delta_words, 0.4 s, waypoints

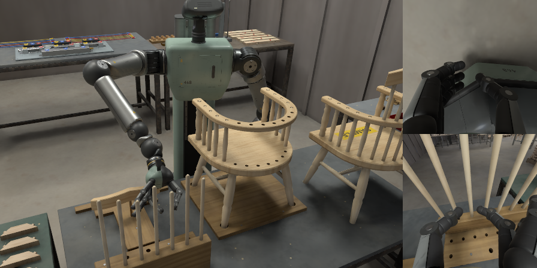R -88 736 852, 30 38 -87, -95 0 -32, 26, tips 0 -22 145, 23 103 129, 0 21 147, -23 100 131. L 268 1353 1842, -2 100 -1, 13 0 -99, 20, tips 0 20 145, 23 -18 146, 0 -18 146, -23 -18 146. Base. Camera 1566, 1 48 88, 100 -3 0

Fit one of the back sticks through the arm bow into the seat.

R right 12 up 2 near 38 tipaway 0 close 2t500502501i500500500m500498500r500502498 L right 0 tipaway 0 open 1t500500500i500499500m500499500r500499500 B500500500
